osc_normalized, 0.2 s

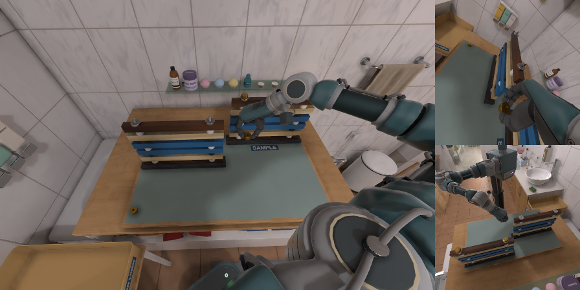R 403 -352 1096, 1 -1 -100, 77 63 0, 19, tips 16 30 124, 24 64 125, 6 63 125, -10 43 56, -22 42 51. Base. Head -32 50. Camera 117 -47 1516, 55 -34 -76, -53 -85 0

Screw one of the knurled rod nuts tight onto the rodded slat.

[0.166, 0.136, 0.207, 0.005, -0.001, 0.001, 0.93, 0.000, 0.000, 0.000, 0.000, 0.000, 0.000, 0.000, 0.000, 0.000, 0.000, 0.000, 0.000, 0.000, 0.000, 0.000, 0.000, 0.000, 0.000, 0.000, 0.000]
